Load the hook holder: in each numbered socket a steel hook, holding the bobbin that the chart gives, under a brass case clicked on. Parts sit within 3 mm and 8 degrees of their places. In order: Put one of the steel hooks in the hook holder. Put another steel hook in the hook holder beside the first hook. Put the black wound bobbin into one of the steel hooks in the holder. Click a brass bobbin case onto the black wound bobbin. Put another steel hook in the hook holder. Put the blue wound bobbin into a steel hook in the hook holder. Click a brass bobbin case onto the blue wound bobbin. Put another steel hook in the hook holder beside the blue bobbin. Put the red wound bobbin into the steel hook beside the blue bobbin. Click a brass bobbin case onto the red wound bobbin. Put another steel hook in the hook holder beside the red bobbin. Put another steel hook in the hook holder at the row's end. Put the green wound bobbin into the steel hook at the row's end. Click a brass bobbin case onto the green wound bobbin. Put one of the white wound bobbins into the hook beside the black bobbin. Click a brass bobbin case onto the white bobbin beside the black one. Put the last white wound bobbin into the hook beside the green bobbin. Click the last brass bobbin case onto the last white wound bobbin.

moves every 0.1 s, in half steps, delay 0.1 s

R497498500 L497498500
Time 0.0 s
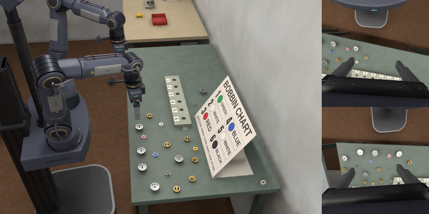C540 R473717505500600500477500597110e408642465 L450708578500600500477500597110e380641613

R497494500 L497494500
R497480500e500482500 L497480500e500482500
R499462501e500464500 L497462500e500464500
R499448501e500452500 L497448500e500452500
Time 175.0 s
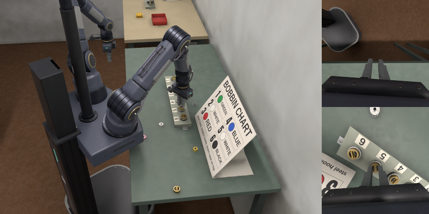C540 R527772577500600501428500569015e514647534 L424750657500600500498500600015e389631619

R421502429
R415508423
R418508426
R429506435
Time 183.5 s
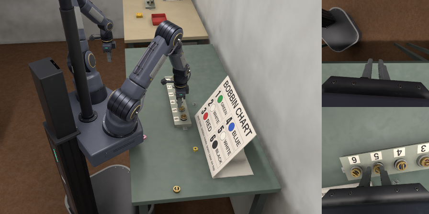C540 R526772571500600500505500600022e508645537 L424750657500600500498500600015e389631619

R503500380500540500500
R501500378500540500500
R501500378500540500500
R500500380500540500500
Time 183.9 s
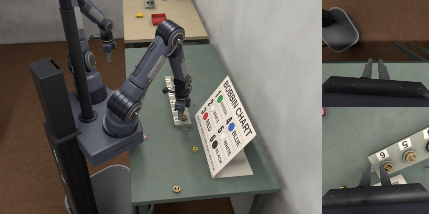C540 R526772546500600501534499594022e509640525 L424750657500600500498500600015e389631619

R498500381499540501500
R499500378499542501500
R499500378499542501500
R496500381499540499500
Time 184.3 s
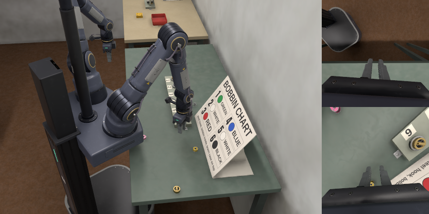C540 R526772522500600500559500580022e512637512 L424750657500600500498500600015e389631619

R493500378499540499500
R493500381500540500500
R490500378500542500500
R489500379500540500500
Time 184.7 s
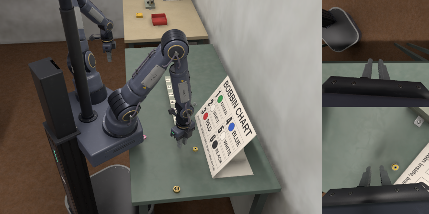C540 R525772498500600501580499560022e512636494 L424750657500600500498500600015e389631619

R486500379499542501500
R486500382499540501500
R481500383499540499500
R478500385499540499500
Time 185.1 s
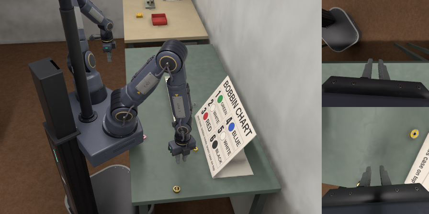C540 R522772474500600501594500535022e508637477 L424750657500600500498500600015e389631620

R478500391499542501500
R480500403499540501500
R483500430500534500500
R486500451500528500500
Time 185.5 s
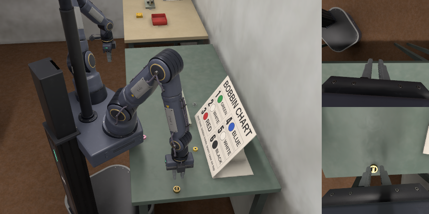C540 R518772454500600500600500508022e503638466 L424750657500600500498500600015e389631620

R492500475500516500500
hold
hold
hold
hold
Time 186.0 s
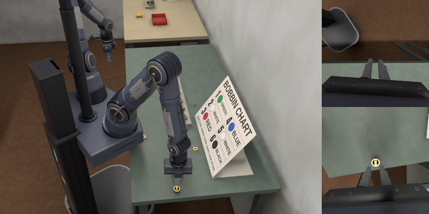C540 R517772451500600500600500501022e502638465 L424750657500600500498500600015e389631620

hold
R500520500500504500500
R501538501500506500500
R500546500500506500500
R500540500
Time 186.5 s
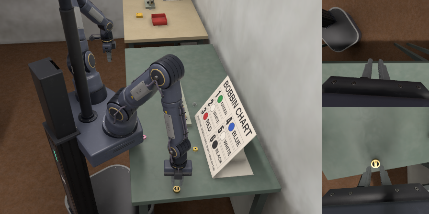C540 R518778452500600500600500498022e507643462 L424750657500600500498500600015e389631620

R500530500
R499518499
R499506499
hold
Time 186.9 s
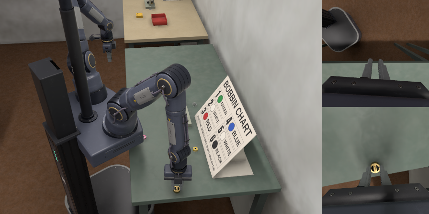C540 R518783451500600500600500497022e510647459 L424750657500600500498500600015e389631620

hold
R499500501500500500478
hold
hold
R499498499
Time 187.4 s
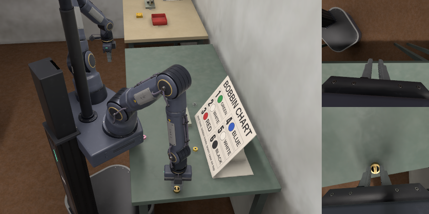C540 R518783452500600500600500497015e510647459 L424750657500600500498500600015e389631620

hold
hold
hold
hold
R499478499499490499500
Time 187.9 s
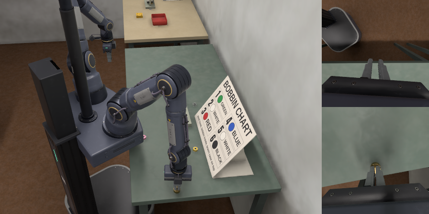C540 R518783452500600500600500497003e510647459 L424750657500600500498500600015e389631620

R499454501497480500500
R505432517494470500500
R515430538494466500500e460442563
R527446567494462500500
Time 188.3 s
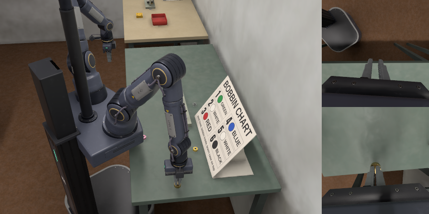C540 R519772455501600497599500516003e503637469 L424750657500600500498500600015e389631619

R535470587494462500500
R538488603496460498500
R532498608496460498500
R528500612496460498500
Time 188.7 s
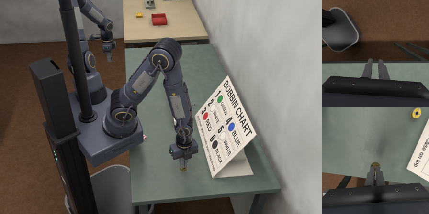C540 R526768474503600494590500543003e505634483 L424750657500600500498500600015e389631619

R523500613496460496500
R518500610496462496500
R513500614496460496500
R510498614497460497500
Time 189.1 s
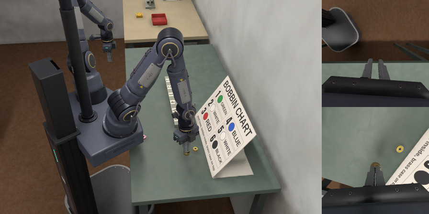C540 R531768500508599491573501569003e508634503 L424750657500600500498500600015e389631619

R506498612499460496500
R503498612499462496500
R502500616498460494500
R500500615498460494500
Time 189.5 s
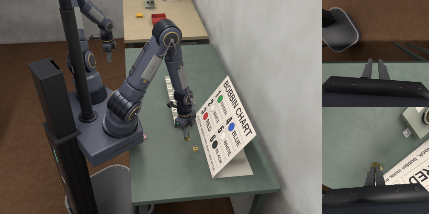C540 R532768521512599492554500584003e504635520 L424750657500600500498500600015e389631619

R498498615498460494500
R495498614499460496500
R493498613499462496500e477512550
R493498613500462494500e480514544
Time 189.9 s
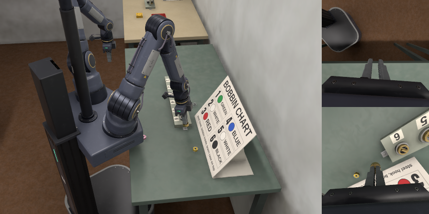C540 R531768548519598494526501597003e498637534 L424750657500600500498500600015e389631619

R492498614500460494500
R491500613500460494500
R489500614500460494500
R488498613500462494500
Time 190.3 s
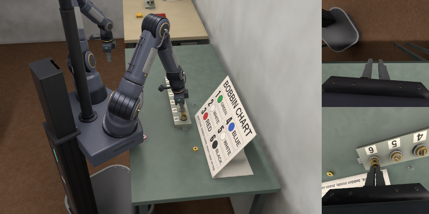C540 R530768568523597499501501600003e494640543 L424750657500600500498500600015e389631619

R486498614502460493500
R488498613503460495500
R486498614503460495500
R488498613503462495500
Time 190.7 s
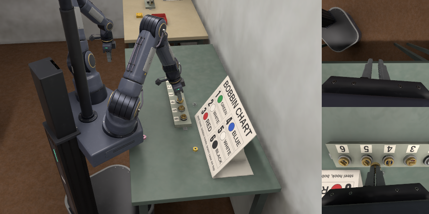C540 R527768592526596507474500596003e492645551 L424750657500600500498500600015e389631619

R486500617503460495500
R488500613503462495500
R487498611503460495500
R488498604504460496500
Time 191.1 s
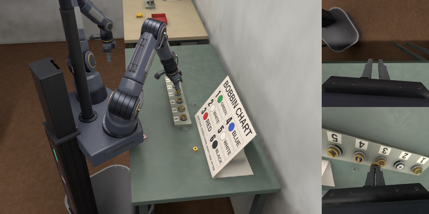C540 R524768616526595515448501585003e493653558 L424750657500600500498500600015e389631619

R489498590504462496500
R493498568504468496500
R493498546504474496500
R497498521504486499500
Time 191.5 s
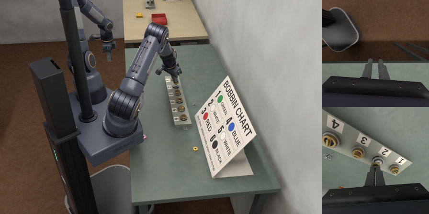C540 R523768631524594523430501571003e496659561 L424750657500600500498500600015e389631619

hold
hold
R500498497500500500500
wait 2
R495510491
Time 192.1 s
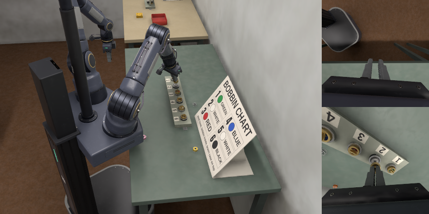C540 R523768632524594525428500569003e497659561 L424750657500600500498500600015e389631619

R491522487
R491526490
R497520497
R507512505
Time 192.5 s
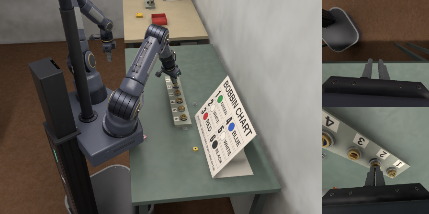C540 R521772631524594525428500569003e496661563 L424750657500600500498500600015e389631619

R514506509499500501500
R511504509493500507500
R505502503488500513500
R503504500485500516500
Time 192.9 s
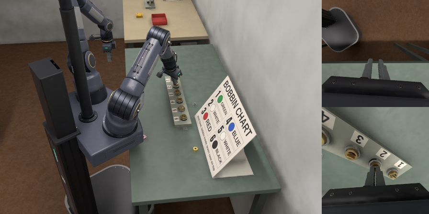C540 R523774633521596521428500569003e500666563 L424750657500600500498500600015e389631619

R501506499486500515500
R495504494488500511500e524528500
R491502490490500509500e517518498
R494500490487500512500
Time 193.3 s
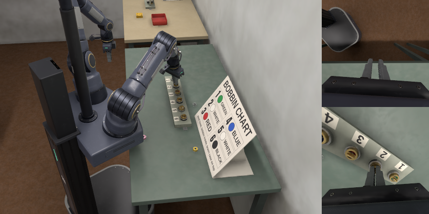C540 R523775632511599511428500569003e505671563 L424750657500600500498500600015e389631619

R497502497485500516500
R500504500485500516500
R501502501487500512500
R501500499
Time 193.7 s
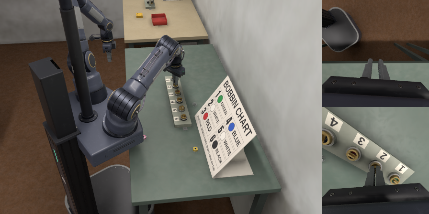C540 R523775633502600502428500569003e507678565 L424750657500600500498500600015e389631619

hold
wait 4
R499498496
hold
hold
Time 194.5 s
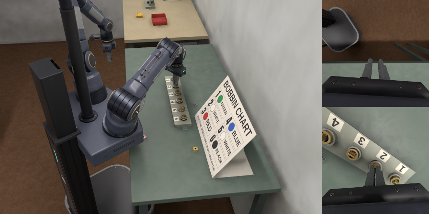C540 R523776633501600500428500569003e508679565 L424750657500600500498500600015e389631619

R499504496
R499510496
R499516496
R499520496
R499522496
R498518494
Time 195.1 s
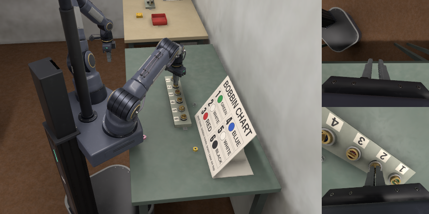C540 R523776633501600500428500569003e508680566 L424750657500600500498500600015e389631620

R498508494
R498500494499500501512
R498498494
hold
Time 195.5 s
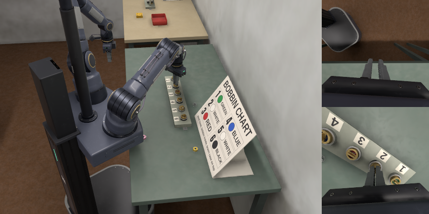C540 R523776633500600500428500569003e508680565 L424750657500600500498500600015e389631619

hold
R500496497
hold
hold
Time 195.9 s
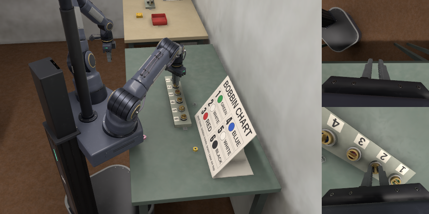C540 R523776633500600500428500569015e508679565 L424750657500600500498500600015e389631619

hold
R496480496
R492460491
R474444480
R455442465500500500540
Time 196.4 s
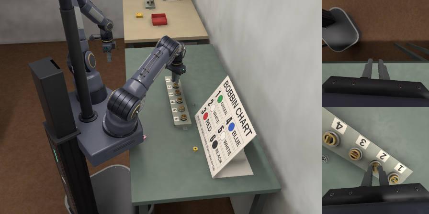C540 R521770631500600500428500570015e507673563 L424750657500600500498500600015e389631619

R439442455500500500540
R434442449500500500540
R431442446500500500540
R434444447500500500540
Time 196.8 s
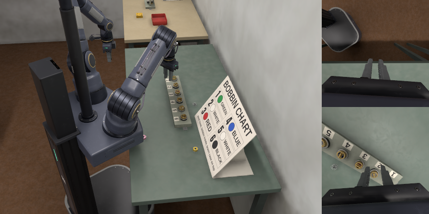C540 R508758622501600500428500569042e502656556 L424750657500600500498500600015e389631619

R438448451499500501538
R444454459
R458464468
R472476477
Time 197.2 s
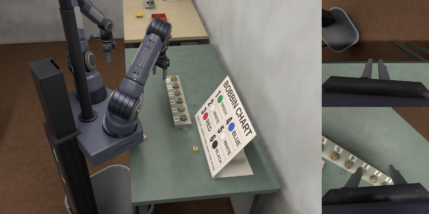C540 R497749613500600500428500569080e497646548 L424750657500600500498500600015e389631619

R485486486
hold
hold
hold
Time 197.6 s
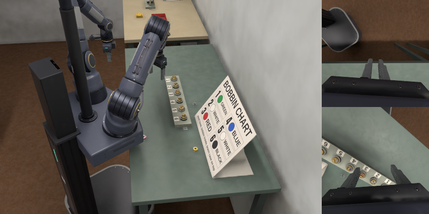C540 R495747612500600499428500569080e496644547 L424750657500600500498500600015e389631619

hold
hold
hold
hold
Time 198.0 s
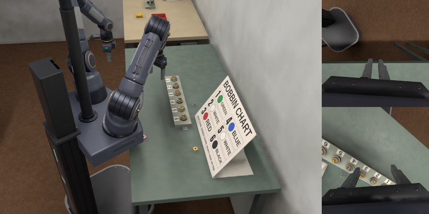C540 R495747612500600499428500569080e496644547 L424750657500600500498500600015e389631619

hold
hold
hold
hold
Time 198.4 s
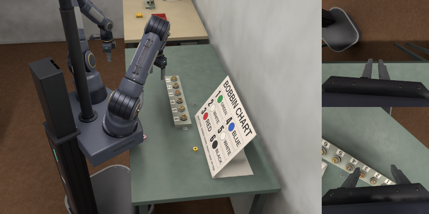C540 R495747612500600499428500569080e496644547 L424750657500600500498500600015e389631619

done
